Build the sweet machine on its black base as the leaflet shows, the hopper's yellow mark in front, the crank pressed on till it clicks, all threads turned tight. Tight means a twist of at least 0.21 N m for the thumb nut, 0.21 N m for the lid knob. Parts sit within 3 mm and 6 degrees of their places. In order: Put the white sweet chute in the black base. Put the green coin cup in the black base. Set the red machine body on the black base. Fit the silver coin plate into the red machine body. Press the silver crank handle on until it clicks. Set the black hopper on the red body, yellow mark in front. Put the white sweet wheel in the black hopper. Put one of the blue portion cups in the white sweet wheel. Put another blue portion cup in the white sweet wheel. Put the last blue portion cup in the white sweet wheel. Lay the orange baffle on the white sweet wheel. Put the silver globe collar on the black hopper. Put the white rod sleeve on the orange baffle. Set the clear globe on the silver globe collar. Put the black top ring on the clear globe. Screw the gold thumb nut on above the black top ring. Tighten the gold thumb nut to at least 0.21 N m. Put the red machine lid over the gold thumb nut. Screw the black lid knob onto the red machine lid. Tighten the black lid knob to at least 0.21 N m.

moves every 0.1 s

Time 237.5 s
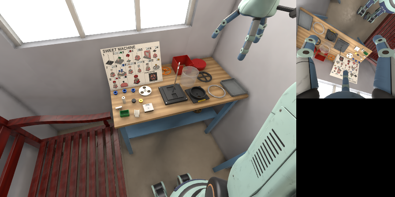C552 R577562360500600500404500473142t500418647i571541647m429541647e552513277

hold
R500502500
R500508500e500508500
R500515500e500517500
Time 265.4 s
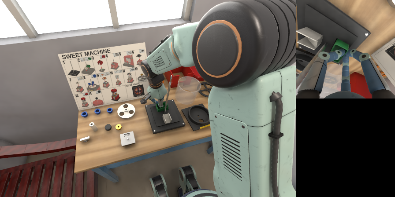C552 R514645355516599503473502596000t500490646i505504646m494504646e531526293

R500503500
hold
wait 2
Rt500506497i492495495m508495495
Rt500501500i499500500m501500500
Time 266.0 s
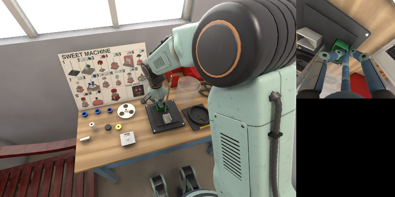C552 R514646355516599502473502596000t500490646i505504646m494504646e531526293

Rt500498500i502501500m498501500
Rt500496500i504502500m497502500
Rt500493500i508504500m494503500
Rt500493500m494503500
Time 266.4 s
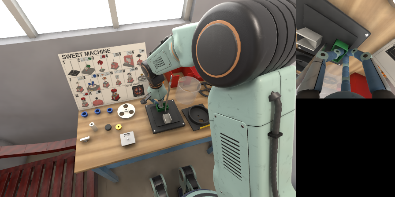C552 R514646355516599502473502596008t500485647i509506646m491506646e531526293

Rt500497500i506502500
Rm497501500
R500494500
R500483501t500501500
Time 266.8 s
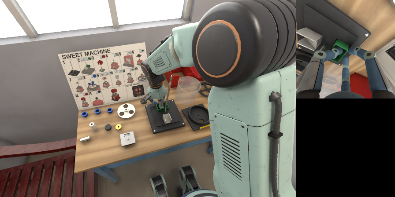C552 R514645355516599502473502596018t500482647i514508646m486508646e532526293

R499476509500498501500
R498474522500495500500
R500475533499493500500t500496500i504502500m496502500
R503477541499492500500
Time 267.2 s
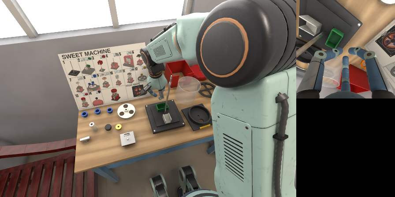C552 R513634363515599503467502594019t500482647i515509646m485508646e533525293

R508480544499491500500
R512483545499490499500
R516486545499489499500
R520489545499489500500
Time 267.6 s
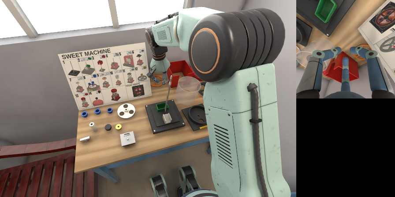C552 R518626383515599503454505588026t500479647i518510646m482510646e533533303

R522492544499489500500
R522495544499488500500
R522498541499488499500
R521501536500489499500
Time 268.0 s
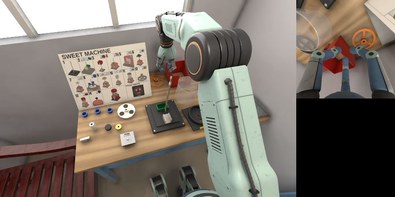C552 R528624401515599502439507579026t500479647i518510646m482510646e536546315

R517503528500491500500
R511505520500493500500
R506504511
R502502504
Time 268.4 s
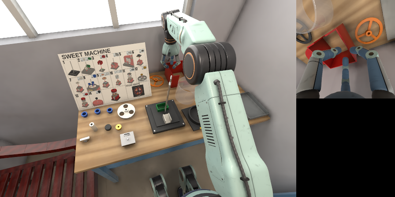C552 R533626410515599503431508572026t500479647i518510646m482510646e538556322

hold
hold
hold
hold
R500513500
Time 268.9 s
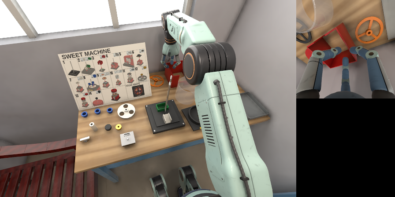C552 R534626411515599504431507572026t500479647i518510646m482510646e538556322

R500527500
R500537500500499500500
R499540500
R499537500
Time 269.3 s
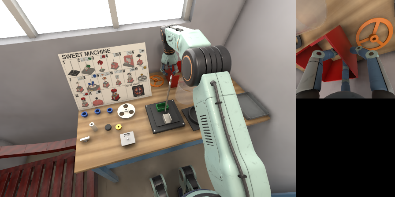C552 R533642411515599504431508572026t500479647i518510646m482510646e537559324

R500530500
R500522500
R500514500t500505500i496498500m504498500
hold
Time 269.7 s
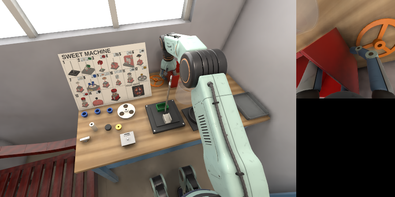C552 R533650410515599504431508572025t500480647i518510646m482510647e537563326

R499502500t500505500m504498500
Rt500505500i496498500m504498500
R499500499t500505500i496498500m504498500
Rt500505500i496498500m504498500
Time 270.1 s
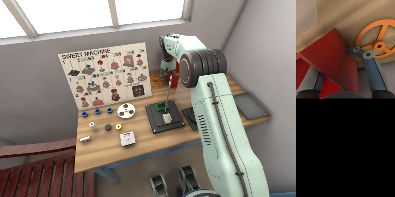C552 R533651410515599504431507572012t500487647i513507647m488507647e537563326

R499500500t500505500i496498500m505497500
Rt500505500i496498500
Rt500500499i496498500m505497500
Ri500500499m505497500
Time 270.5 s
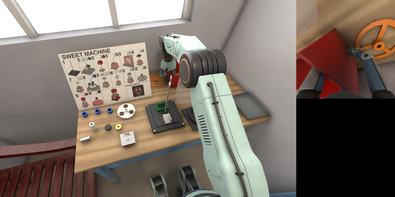C552 R533651410515599504431507572006t500489647i510506647m491504648e537563326

Rt500499499i500500499m506497499
Rt500516493i482490489m517491488
Rt500528483i468482474m530484472
R500498500t500527483i468482473m530484472
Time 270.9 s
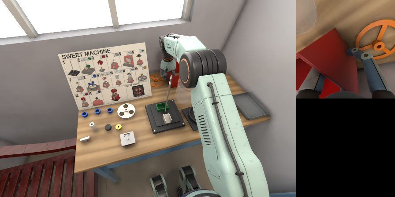C552 R533651410515599504431507572000t500493645i509506646m495502646e537563326

R499487500m529485473
R497474499t500525482i468481471m530484471
R493460497500500499500t500528479i464479466m533482466
R489450495t500530476i462477461m535480460
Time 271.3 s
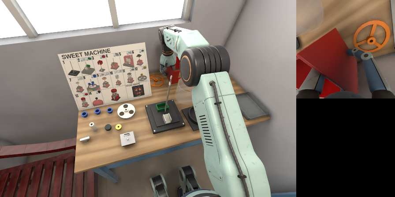C552 R530639409514599503431508572000t500494645i509506646m495502646e536559324

R487446491t500531474i461477458m536479457
R487447486501500498500m536479458
R486447482
R487449478t500531475
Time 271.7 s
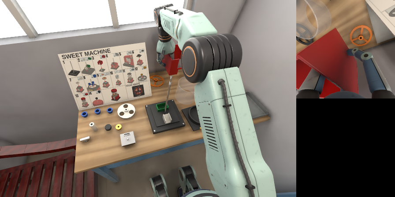C552 R525616403515599504431508572000t500494645i509506646m495502645e535548317

R488452475
R488453471
R488456468500500498500
R488457466
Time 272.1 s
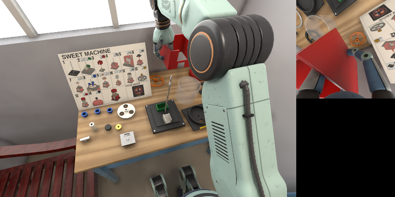C552 R519597391516599505431508572000t500494645i509506646m495502645e534535305

R488460463
R488462460
R488466458500499498500
R488469456
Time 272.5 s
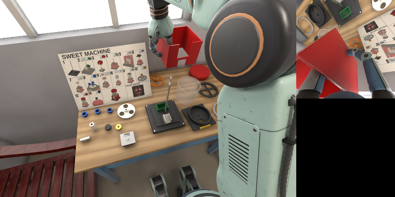C552 R514581373517598505430508571000t500494645i509506646m495502645e535523290

R488472453
R488477451
R488483449
R488491449
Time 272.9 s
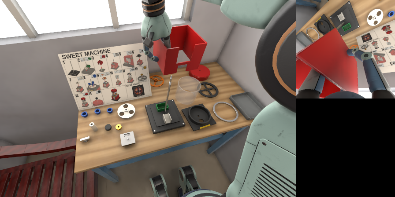C552 R510573355517598505430508571000t500494645i509506646m495502645e539514273

R488505453
R490519461
R494536478
R498548493
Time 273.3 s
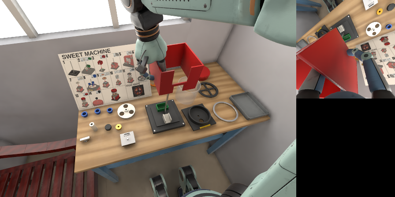C552 R505584338517598505430508571000t500494645i509506646m495502645e544510263

R499554500
R500554500500500499500
R500553500
R500553500
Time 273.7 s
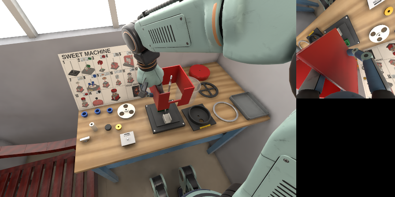C552 R505608338518598505430509571000t500494645i509506646m495502645e541512268

R500554500
R500553500
R500547500
R500542500
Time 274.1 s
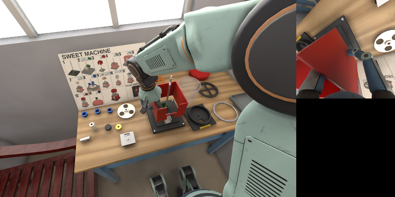C552 R505631338517598504430509571000t500494645i509506646m495502645e535516277

R500531499
R500520499
R500508500
hold
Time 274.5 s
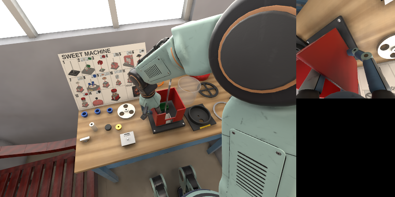C552 R505639338517598505430509571000t500494645i509506646m495502645e532519282

hold
hold
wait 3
R500500500500500498500
R499502500500500497500
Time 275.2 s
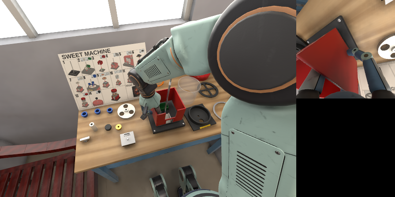C552 R505639338518598504430510571000t500494645i509506646m495502645e532519282

R499503501500500497500
R499504501499500497500
R499504501
R498504502500500498500
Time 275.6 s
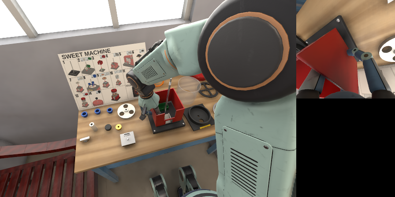C552 R505642339521598503430512571000t500494645i509506646m495502645e530521284

R499504501500500498500
R500504500
R501503499
hold
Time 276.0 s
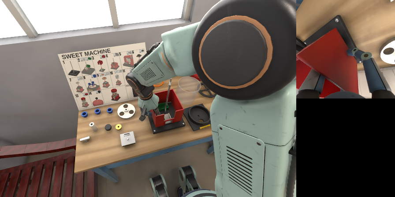C552 R505644339521598503431513571000t500494645i509506646m495502645e529522286

R502499499
R503498499
R502498498
R501499499
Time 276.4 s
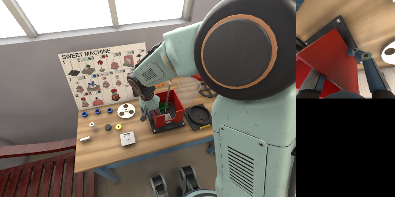C552 R506644338521598503431513571000t500494645i509506646m495503645e529521285

R501499499501500500500
R501500499501500501500
R501501499501500502500
R501502499502500502500
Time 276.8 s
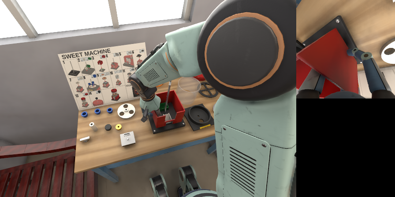C552 R506645338518598504430510571000t500494645i509506646m495503645e530521285

R501502499
R500501500
R500501500
hold
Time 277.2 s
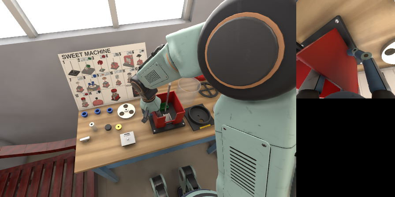C552 R506646338517598505430509571000t500494645i509506646m495503645e530521285

hold
R500500500500500500500t500523484i469482474m529484473
Rt500507496i490494494m510494494
Rt500499500i501500500m499501500
Rt500497500i502501500m497502500
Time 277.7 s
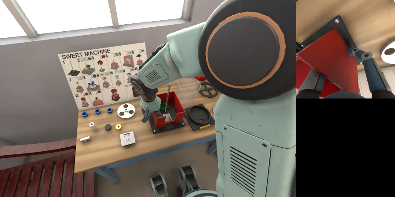C552 R506645338516599505430508571001t500493645i510507646m494503646e530521285

Rt500495500i504502500m495503500
Rt500489500i509505500m489507500
Rt500487501i510505500m488508500
Rt500491501i504502500m488508500
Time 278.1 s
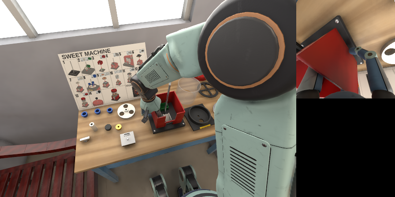C552 R506646338517598505430508571016t500485645i516510646m487507646e530521285

Rt500497501m496503501
Rt500501500m500500501
Rt500501500i499499500m503498500
hold
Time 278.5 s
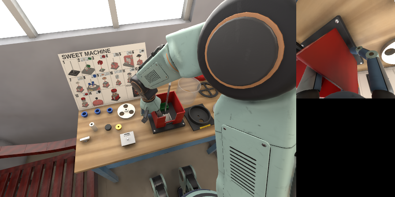C552 R506646338517598505430509571026t500480646i518511646m481511647e530521285

R500497500
R500487500
R500475499
R500468500
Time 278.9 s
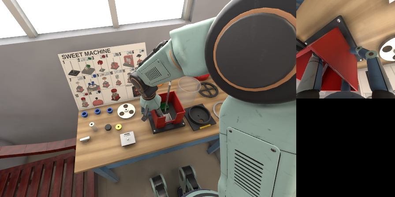C552 R506642338517598505430509571025t500480646i518510646m482510646e532519282

R500467500
R500468500
R500468500
R500474500
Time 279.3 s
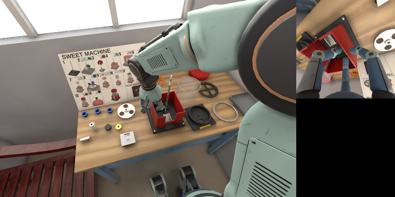C552 R506626338517598505430508571025t500480646i518510646m482510646e536515275

R500481500t500492500i507504500m493504500
R500485501t500483500i515508500m485508500
R500487500t500493500i506503500m494503500
R500489500t500487500i512507500m488507500
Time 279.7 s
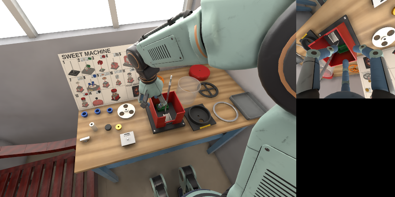C552 R506618338517598505430509571047t500468647i527516646m473515646e538514272

R500490500t500482500i516510500m483510500
hold
hold
R500500500
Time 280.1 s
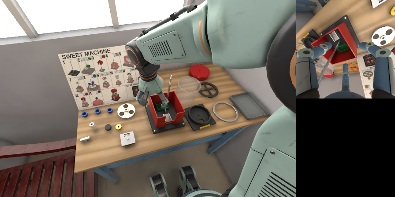C552 R506616338517598505430509571082t500451647i542524646m458524647e539513271

hold
B499501500
B494504500
B486510500
